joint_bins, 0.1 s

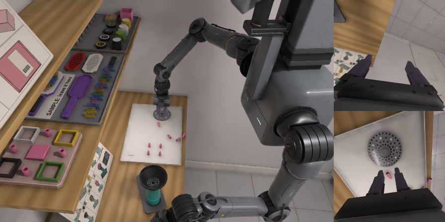R joints 76 70 -122 92 -46 -6 36, 363 -489 73, 0 0 -100, -96 26 0, 30. L joints -5 0 5 119 6 -86 -12, 479 301 205, 48 6 -88, -2 100 6, 94. Torso joints 726. Base. Camera 515 698 1175, -11 -73 -67, -99 12 4

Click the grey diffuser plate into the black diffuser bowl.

114 128 138 116 132 132 119 83 127 127 128 126 128 131 128 255 131 128 128 128
